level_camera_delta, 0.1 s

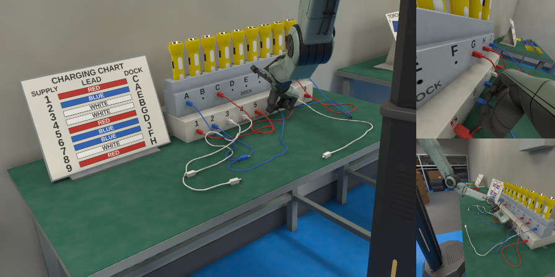R 213 572 1529, -29 90 32, 75 0 66, 1, tips 22 42 128, 25 68 131, 8 54 75, -14 52 67. Base. Camera 599, -3 40 92, 100 7 0

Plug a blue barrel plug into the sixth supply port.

R499500501500500500499t504519489i504481487m500500500r500500500 B500500500
